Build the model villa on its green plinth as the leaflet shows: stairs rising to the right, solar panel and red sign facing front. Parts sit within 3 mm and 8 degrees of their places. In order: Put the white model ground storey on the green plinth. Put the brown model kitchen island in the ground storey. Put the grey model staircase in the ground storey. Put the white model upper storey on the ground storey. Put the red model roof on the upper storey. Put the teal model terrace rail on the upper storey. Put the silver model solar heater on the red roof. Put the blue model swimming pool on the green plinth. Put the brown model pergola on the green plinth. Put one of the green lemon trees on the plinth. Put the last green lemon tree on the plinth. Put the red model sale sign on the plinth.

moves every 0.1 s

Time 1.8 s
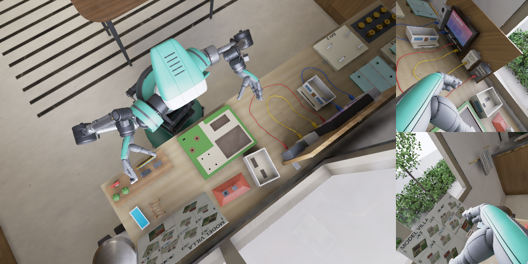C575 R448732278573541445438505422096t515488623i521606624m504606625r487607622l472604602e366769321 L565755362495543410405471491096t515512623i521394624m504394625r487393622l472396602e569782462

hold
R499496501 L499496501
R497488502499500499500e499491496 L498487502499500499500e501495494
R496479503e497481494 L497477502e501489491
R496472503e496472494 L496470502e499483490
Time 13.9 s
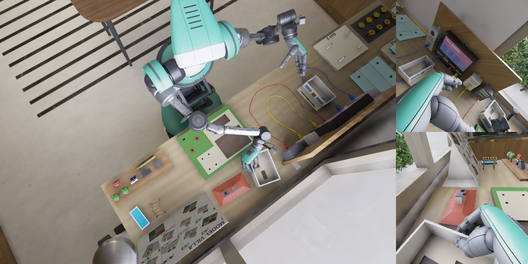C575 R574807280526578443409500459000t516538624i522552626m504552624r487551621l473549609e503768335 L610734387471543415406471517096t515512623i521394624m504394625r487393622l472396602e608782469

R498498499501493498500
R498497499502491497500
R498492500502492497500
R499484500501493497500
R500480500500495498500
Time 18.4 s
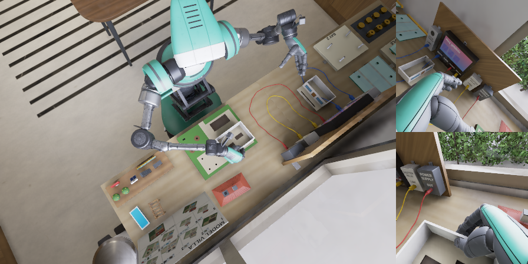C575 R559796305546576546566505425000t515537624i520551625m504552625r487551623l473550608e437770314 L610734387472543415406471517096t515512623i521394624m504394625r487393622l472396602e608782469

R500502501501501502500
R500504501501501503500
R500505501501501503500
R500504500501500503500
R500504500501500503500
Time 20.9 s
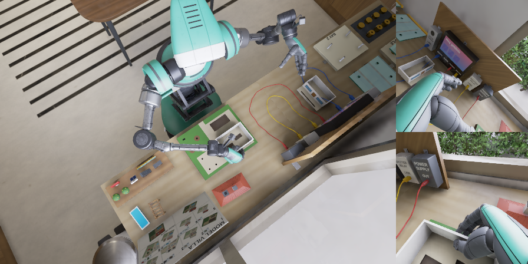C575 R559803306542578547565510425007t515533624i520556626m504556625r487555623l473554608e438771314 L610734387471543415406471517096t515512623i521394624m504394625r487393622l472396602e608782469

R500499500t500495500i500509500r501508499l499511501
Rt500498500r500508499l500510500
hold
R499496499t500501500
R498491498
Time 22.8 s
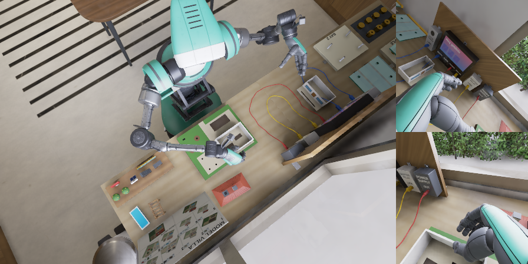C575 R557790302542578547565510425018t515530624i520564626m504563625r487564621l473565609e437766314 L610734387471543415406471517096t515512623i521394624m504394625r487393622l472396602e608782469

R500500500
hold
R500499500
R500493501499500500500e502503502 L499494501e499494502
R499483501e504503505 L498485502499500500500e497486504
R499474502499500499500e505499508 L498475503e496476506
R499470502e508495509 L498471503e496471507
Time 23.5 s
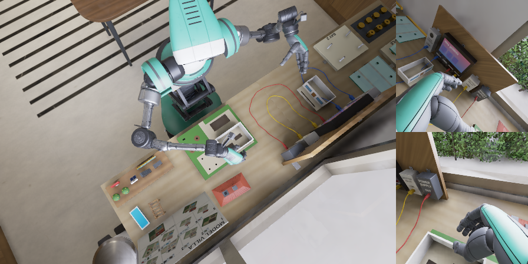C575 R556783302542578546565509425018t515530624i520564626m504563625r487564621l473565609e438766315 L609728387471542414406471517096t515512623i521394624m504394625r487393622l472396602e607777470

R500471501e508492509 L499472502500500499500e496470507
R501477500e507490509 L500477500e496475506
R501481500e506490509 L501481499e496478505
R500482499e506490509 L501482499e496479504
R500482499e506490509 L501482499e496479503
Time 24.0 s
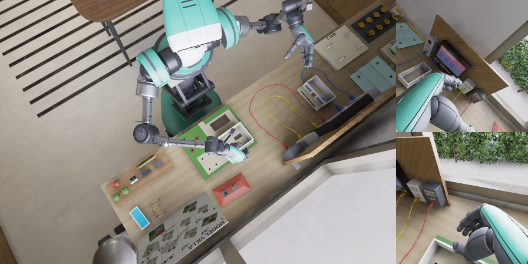C575 R556771302543578546565509425018t515530624i520564626m504563625r487564621l473565609e442762320 L609715388472543414406472517096t515512623i521394624m504394625r487393622l472396602e605763474

R501484500e508492510 L501484498501500501500e496481502
R501490500e508495511 L501489498e494486501
R501497499e507502509 L501496498
Re505505504
hold
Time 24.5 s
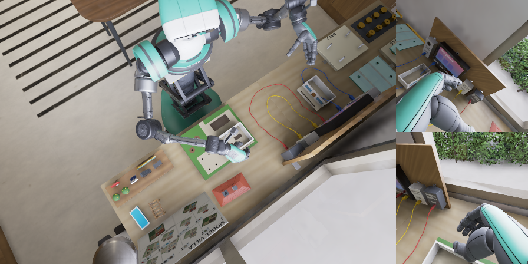C575 R556768302542578546565510425018t515530624i520564626m504563625r487564621l473565609e445760324 L610711387471543415406471517096t515512623i521394624m504394625r487393622l472396602e603758474

R500498500500500500500
hold
R499498501
Rt500495501i501507501m500504501r500498500
Rt500482503i502521503m500515503r501487491l501494498
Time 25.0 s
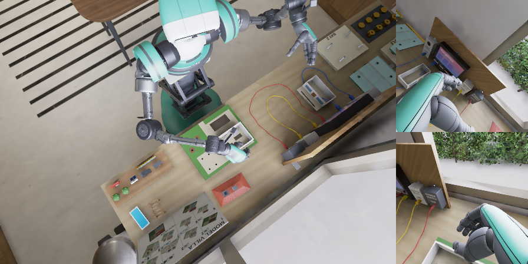C575 R556767302542578546565510425020t515529625i521565626m504564625r487564621l473565609e445761324 L610711387471543415406471517096t515512623i521394624m504394625r487393622l472396602e603758474

Rt500470501i502532501m501525503r502475472l505481487
Rt501468499i502530498m502536500r502479457l507473468
Rt500475496i501521496m502528498r501490460l504481459
Rt500485497m502517497r500501475l501494467
Rm501506498r500501492l500500486
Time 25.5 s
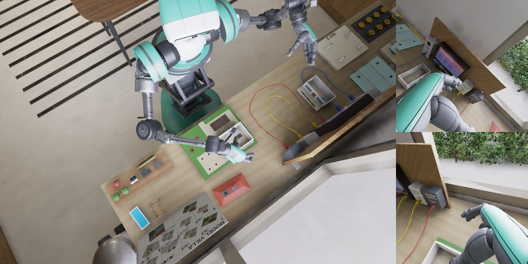C575 R556767302542578546565510425096t515490624i523603625m506604626r490539571l479538566e445761324 L610711387471543415406471517096t515512623i521394624m504394625r487393622l472396602e603758474

Rr501500498l500502495
R498500500t500507501i501497500m500497499r500500497l500501497
R491502499499500501500t500512501i501492500m500491500
R481505498498500503500t500514501i500490500m500488500
R470508497496501504500t500513500i500493499m500487500
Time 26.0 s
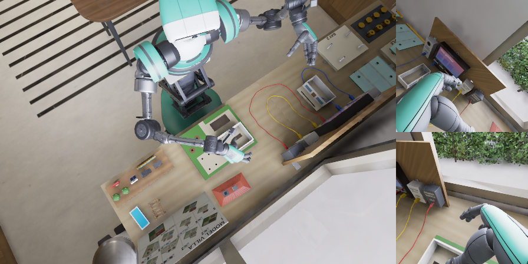C575 R553768302541579545565510424082t515499624i524595626m506598625r490540566l478539560e442761324 L610711387471543415406471517096t515512623i521394624m504394625r487393622l472396602e603758474

R461511496495501505500t500513500i500491499m500488500
R454513495494500506500t500513500i500489500m500488500
R451514495494500507500t500513500i500488500m500488500
R450515494494500507500t500511500i500488500m500488500
R450514494494500507500t500499500i500496500m500496500
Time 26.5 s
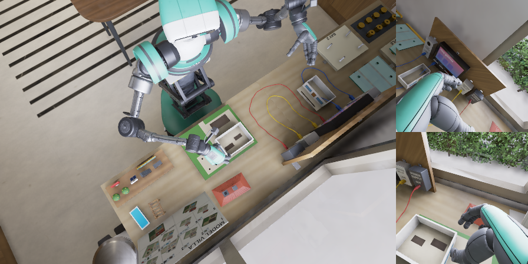C575 R530775299533587536563508422045t515519624i524579625m506578625r490540566l478539559e422760327 L610711387471543415406471517096t515512623i521394624m504394625r487393622l472396602e603758474

R449515494494500507500t500506499i500496499m500497499r500501499l501500499
R450514495493500507500t499500500i500497500m500498500r500501500l501500500
R450515494493501507500t500503500i500495500m500496500
R450514494494501507500t500501501m500496501r500500501
R450515494494500507500t501510498i500496499m500496499r500500499l500500499
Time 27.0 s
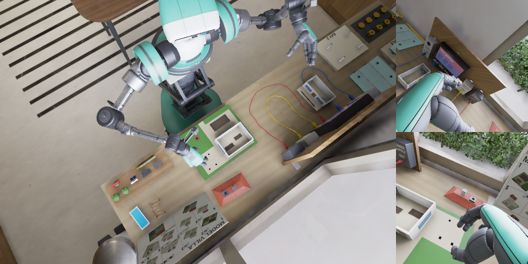C575 R503783296522594525561506421037t515521624i524572625m506573625r490540566l479539559e400751337 L610711387471543415406471517096t515512623i521394624m504394625r487393622l472396602e603758474

R450514494494500507500t502521495i499492498m500491497r500500497l500500497
R450514494494500506500t500499500i500500501m500499500r501500500l500500501
R450514494494501506500m500502501r500500501l500500501
R450515494493501506500i501504501
R450515494493501507500m500502501e487460526
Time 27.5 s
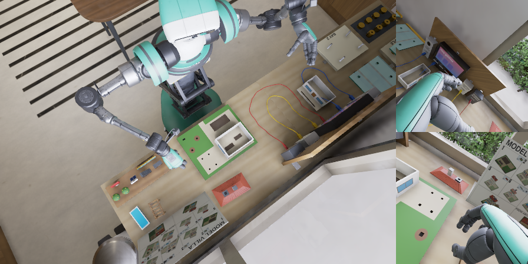C575 R477791292511599513560504420032t515524624i524571626m506571625r490540566l479539559e385728350 L610711387471543415406471517096t515512623i521394624m504394625r487393622l472396602e603758474

R449514493493501507500e490467525
R451514493494501506500
R455513494494500505500
R461512495495500505500
R471508496496500504500
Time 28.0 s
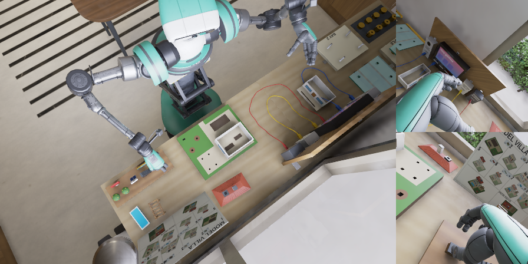C575 R453798289501600502559501420034t515522624i524571625m506571625r490540566l479539559e382714361 L610711387471543415406471517096t515512623i521394624m504394625r487393622l472396602e603758474

R480505497497501503500
R490502499
hold
hold
hold
hold
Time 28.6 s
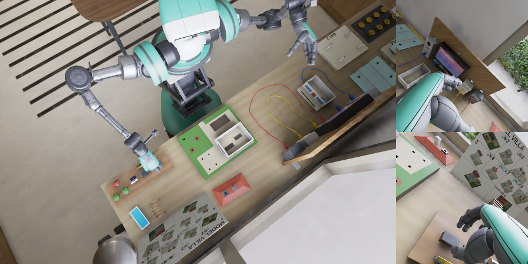C575 R447799288498600499559500419034t515522624i524571625m506571625r490540566l479539559e382711363 L610711387471543415406471517096t515512623i521394624m504394625r487393622l472396602e603758474

R500507499
R500515498
R501521499
R501521499
R500519500
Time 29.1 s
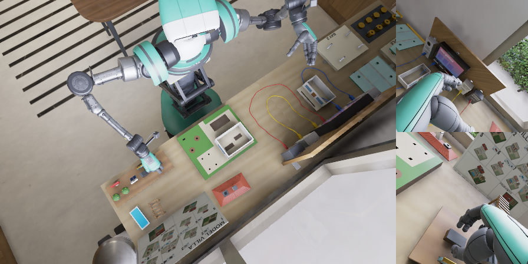C575 R447807288498600499559501419034t515522624i524571625m506571625r490540566l479539559e382715360 L610711387471543415406471517096t515512623i521394624m504394625r487393622l472396602e603758474

R499514500
R500507500
R500502500
hold
Rt500503500i500497500m500497500
Rt500505500i500495500m500495500
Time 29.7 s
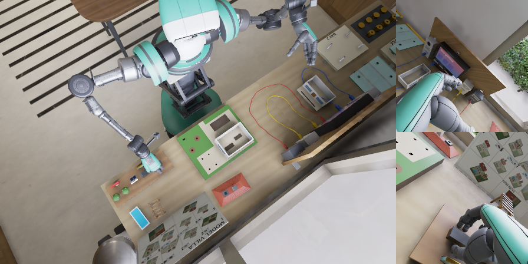C575 R447810288498600499559500419033t515523624i524571625m506571626r490540566l479539559e382717358 L610711387471543415406471517096t515512623i521394624m504394625r487393622l472396602e603758474

Rt500505500i500495500m500495500
Rt500505500i500495500m500494500
Rt500504500i500495500m500495500
Rt500504500i500495500m500494500
Rt500504500i500495500m500494500
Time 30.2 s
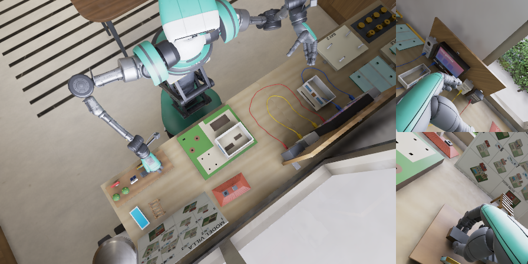C575 R447810288498600499559500419018t515529625i524563626m506563626r490540566l479539559e383717358 L610711387471543415406471517096t515512623i521394624m504394625r487393622l472396602e603758474

Rt500501500i499499500m500499500
Rt500506498i499498499m500498498r500500499
Rt501512496i499496498m500496497r500500497l500500498
Rt501515496i499493498m500493497l501500497
Rt501513496i499493498r500500497
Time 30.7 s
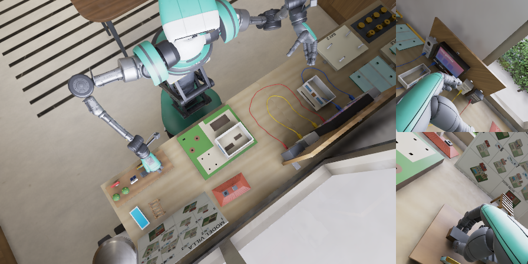C575 R447810288498600499559500419016t515531624i524562625m507562625r490540563l479540557e383717358 L610711387471543415406471517096t515512623i521394624m504394625r487393622l472396602e603758474

Rt501513496r500500497l501501498
Ri499493498l500500498
Rr500500497l500500498
R500499500
R501492500r500501497l500501498
R504485501
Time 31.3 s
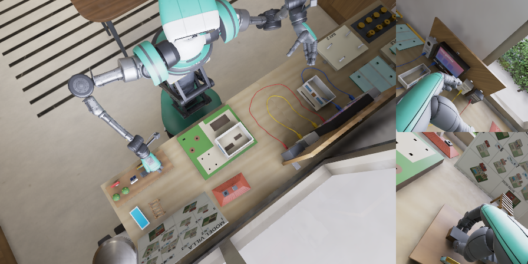C575 R447809288498600499559500419015t515531624i524562625m507562625r490540559l479540554e382717359 L610711387471543415406471517096t515512623i521394624m504394625r487393622l472396602e603758474

R515483502
R529484503m499492497r500501498l500501498
R541486504
R548487506
R551487508499500500500m499493497r499502499
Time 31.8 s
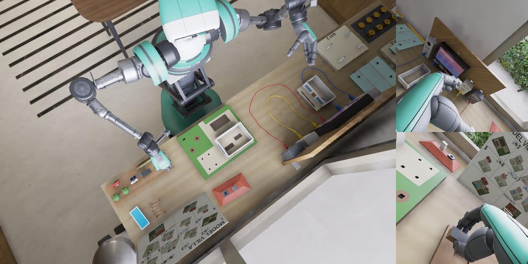C575 R463802289498600499559500419015t515531624i524562625m506561625r490542556l478542551e384723354 L610711387471543415406471517096t515512623i521394624m504394625r487393622l472396602e603758474

R552485509
R552484511499500499500
R551484512
R550484513499500500500
R550484514499500500500
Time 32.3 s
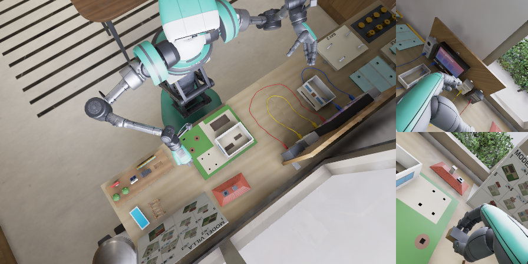C575 R490794294499600498558499419015t515531624i524562625m506561625r490543556l478542551e394745341 L610711387471543415406471517096t515512623i521394624m504394625r487393622l472396602e603758474

R550485516e543537474
R549485517499500500500
R549486519
R549487521499500499500
R549490522
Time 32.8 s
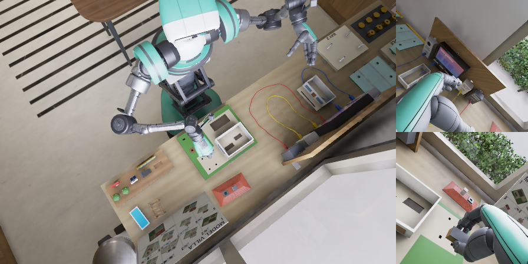C575 R515787303500600498558498418015t515531624i524562625m506561625r490543556l478542551e418761329 L610711387471543415406471517096t515512623i521394624m504394625r487393622l472396602e603758474

R549492523
R548496523499500500500
R548500524e551506496
R547506525499500499500e549505500
R546511525e546506504
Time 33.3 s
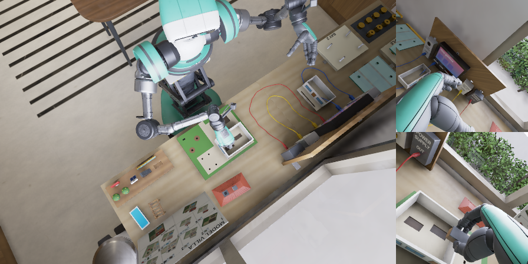C575 R541786315500600497558497418015t515531624i524562625m506561625r490543556l478542551e446766326 L610711387471543415406471517096t515512623i521394624m504394625r487393622l472396602e603758474

R542519524e541509508
R538525522t500513496e535509511
R529529517
R519528511
R509524505
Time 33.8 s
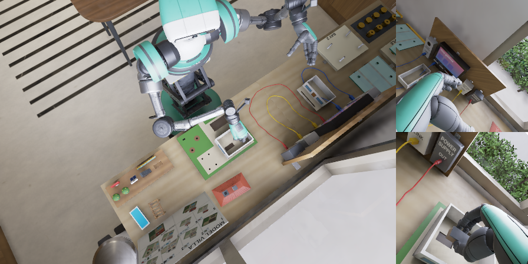C575 R558798325500600496558497418015t515531624i524562625m506561625r490543556l478542551e461771331 L610711387471543415406471517096t515512623i521394624m504394625r487393622l472396602e603758474

R503518501500501499500
R500510500
hold
R500500500
hold
hold
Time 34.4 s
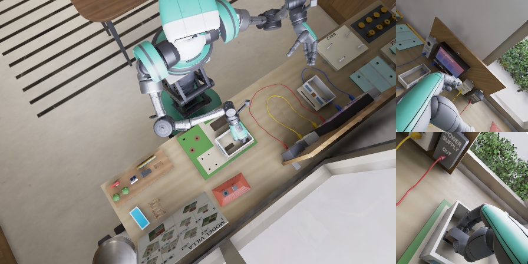C575 R559804326501600496557497418015t515531624i524561625m506561625r490543556l478542551e461773332 L610711387471543415406471517096t515512623i521394624m504394625r487393622l472396602e603758474

R500500500501499500500
R500502500
R500502500501499499500
R500502501501499499500
R499502501
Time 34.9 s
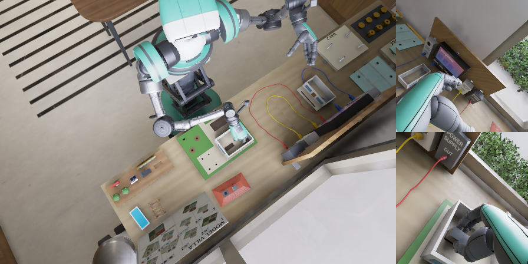C575 R559804326502600498559498419015t515531624i524561625m506561625r490543556l478542551e461773332 L610711387471543415406471517096t515512623i521394624m504394625r487393622l472396602e603758474

R499503500501500500500
R500503500
R500503500
R500503500
R500503500
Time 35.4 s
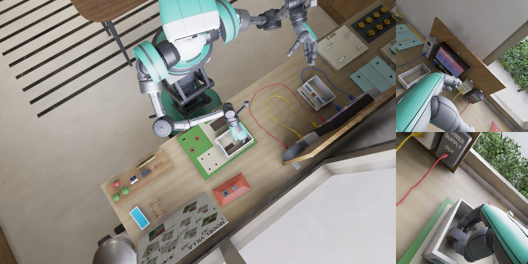C575 R559806326502600499558498419015t515531624i524561625m506561625r490543556l478542551e460774332 L610711387471543415406471517096t515512623i521394624m504394625r487393622l472396602e603758474

R500503500
R500503500
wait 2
Rt500510497i499495498m500495498
Rt500503499i500498499m500498499
Rt500499500i500501500m500501500
Rt500499500i500501500m500501500
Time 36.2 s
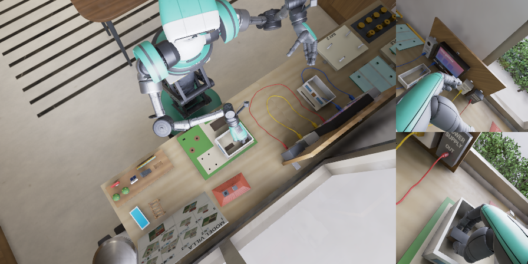C575 R559807326502600499558498419019t515529624i524563625m506563625r490543556l478542551e460774332 L610711387471543415406471517096t515512623i521394624m504394625r487393622l472396602e603758474

Rt500499500i500502500m500502500
Rt500498500i500503500m500503500
Rt500494500i500507500m500507500r500499501l500499501
Rr500499502l500500503
Rr500498506l500499503
Rm500502500r500499504l501498506
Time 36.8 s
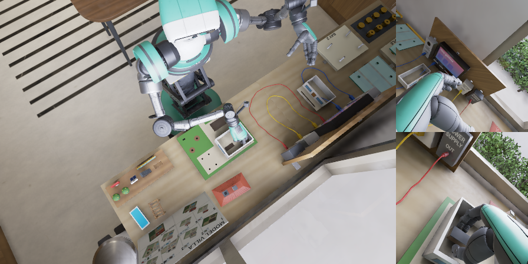C575 R559807326502600499558498419031t515523624i524570625m506570625r490541560l478541554e460774332 L610711387471543415406471517096t515512623i521394624m504394625r487393622l472396602e603758474

Rr500499507
R499495500l500500503
R499490500r500499503l501500502
R500483500r500500502
R500480501
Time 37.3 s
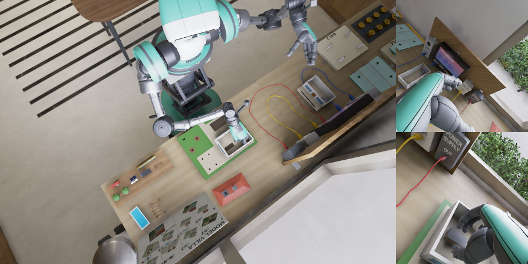C575 R559802326502600499558498419032t515523624i524570625m506570625r490540566l479539559e460773332 L610711387471543415406471517096t515512623i521394624m504394625r487393622l472396602e603758474

R500481501l500500501
R500485501e503492496
R500490500
hold
hold
hold
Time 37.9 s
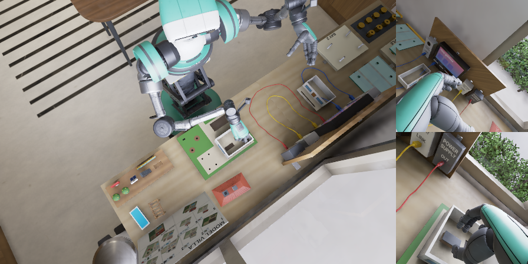C575 R559797326502600499558498419032t515523624i524570625m506570625r490541566l478539560e462770331 L610711387471543415406471517096t515512623i521394624m504394625r487393622l472396602e603758474

R493496494t500499500i500501500m500501500
R485492488
R475488480i500501500
R468485475
R461485471
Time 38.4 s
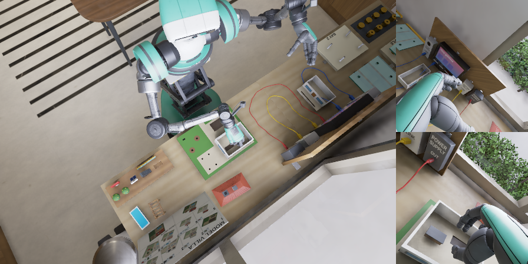C575 R550793319502600499558498419034t514522624i524571625m506571625r490541566l478539560e453769328 L610711387471543415406471517096t515512623i521394624m504394625r487393622l472396602e603758474

R457487471
R453490472499500500500e452488496
R452493473
R450497476
R449500478
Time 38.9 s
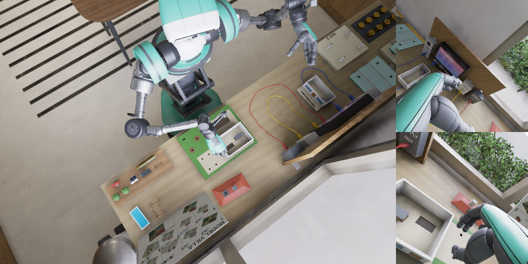C575 R526788304503600498558497419034t514522624i524571625m506571625r490541566l478539560e428764327 L610711387471543415406471517096t515512623i521394624m504394625r487393622l472396602e603758474

R448503480
R448504482499500500500
R447505483
R447505484
R447505485
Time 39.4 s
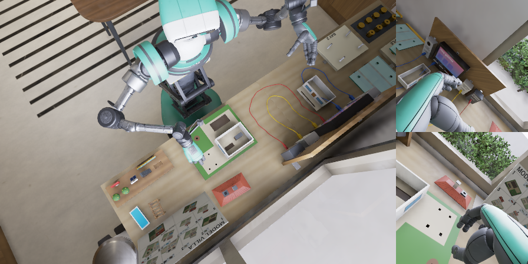C575 R499790295503600496559495419034t514522624i524571625m506571625r490541566l478539560e400751337 L610711387471543415406471517096t515512623i521394624m504394625r487393622l472396602e603758474

R447505486499500500500
R446505486
R445505486
R445504486499501499500e480451534
R445503487e487459532
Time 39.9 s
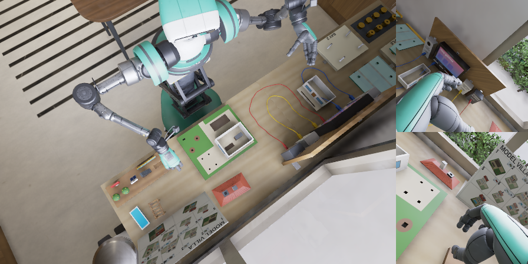C575 R471793288503600494559494420034t514522624i524571625m506571625r490541566l478539560e384724353 L610711387471543415406471517096t515512623i521394624m504394625r487393622l472396602e603758474

R446502487
R446504487499500500500
R446504486
R447504486498500499500
R452505485
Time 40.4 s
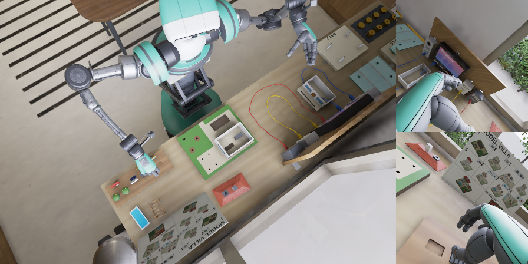C575 R443794281504600492559491420034t514522624i524571625m506571625r490541566l478539560e381711365 L610711387471543415406471517096t515512623i521394624m504394625r487393622l472396602e603758474

R458506486498500499500
R469506488
R480504490499499500500
R490502495
R497501499
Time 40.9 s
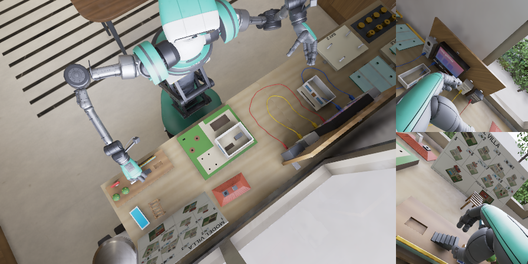C575 R428797276505599490559489420034t514522624i524571625m506571625r490541566l478539560e378716368 L610711387471543415406471517096t515512623i521394624m504394625r487393622l472396602e603758474

hold
hold
R501507499
R501514498500501500500
R501520498501501500500
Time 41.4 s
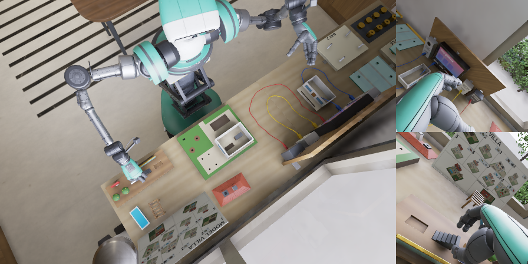C575 R428800276504599490559489420034t514522624i524571625m506571625r490541566l478539560e379717367 L610711387471543415406471517096t515512623i521394624m504394625r487393622l472396602e603758474

R501521499
R501519499
R501514499
R500507500
hold
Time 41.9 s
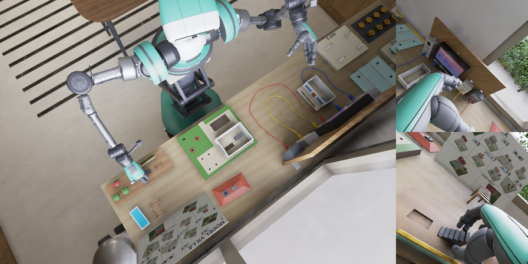C575 R429808275504599491559490420034t514522624i524571625m506571625r490541566l478539560e379720363 L610711387471543415406471517096t515512623i521394624m504394625r487393622l472396602e603758474

hold
Rt501502500i500498500m500497500
R500500500t501504500i500495500m500495500
Rm500495500
Rt500504500i500495500m500495500
Ri500495500m500495500
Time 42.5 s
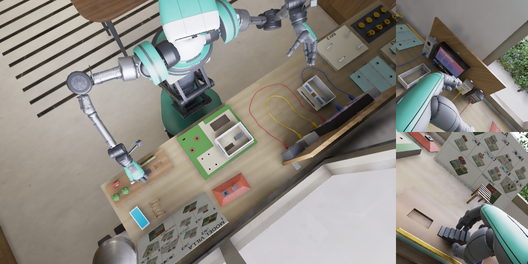C575 R429808275504599490559490420025t515526624i524566625m506566625r490541566l478539560e379719363 L610711387471543415406471517096t515512623i521394624m504394625r487393622l472396602e603758474

Rt500503500i500495500m500495500
Rt500503500i500495500m500495500
Rt500499500i500499500m500499499
Rt500505499i499498499m500497498r500500499l501500499
Rt501511497i499496498m500495497r500500497l501500497
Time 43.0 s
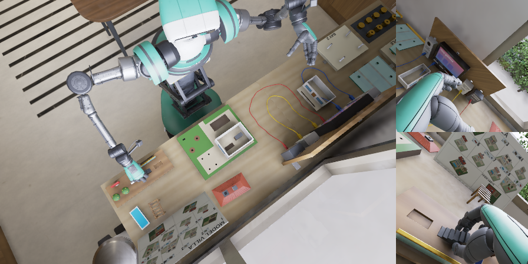C575 R429808275504599490559490420020t515527624i524562625m506562625r490541566l479539559e379719363 L610711387471543415406471517096t515512623i521394624m504394625r487393622l472396602e603758474

Rt501515496i499494498m500494498
Rt501513496r500500497l501500497
Rt501513497i499493498m500493498r500500497l501500498
Rl500500498
Rr500500497l500500498
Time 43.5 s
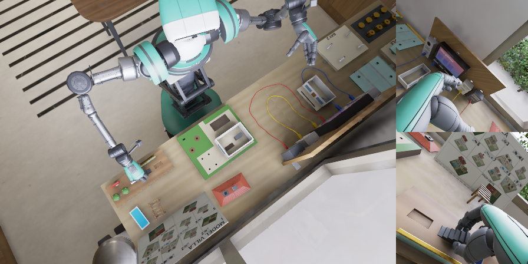C575 R429808275504599491559490420017t515529624i524562625m506562625r490540562l479539556e379720363 L610711387471543415406471517096t515512623i521394624m504394625r487393622l472396602e603758474

R500498500i499494498l500500498
R501492500r500501497l500501498
R505484501
R516480503
R529480505r500501498l500501498
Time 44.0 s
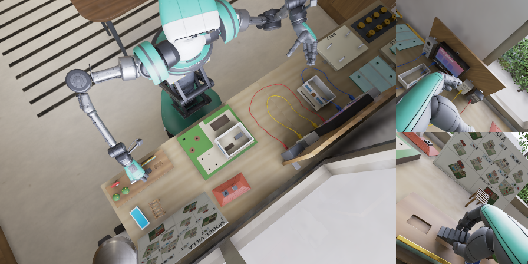C575 R431803276504599490558490420017t515529624i523561625m507561625r490541558l478540553e380717364 L610711387471543415406471517096t515512623i521394624m504394625r487393622l472396602e603758474

R541483507
R549484508499500500500
R553485510r500501499
R554486512
R553487513499501499500
